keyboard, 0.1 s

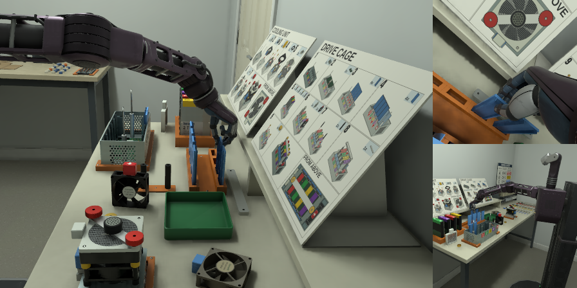R 36 348 899, -4 100 0, 99 4 11, 3, tips 13 30 104, 20 46 105, 6 45 106, -8 34 55, -18 33 50. Base. Camera 458, 2 37 93, 100 -6 0

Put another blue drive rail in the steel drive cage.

> x3
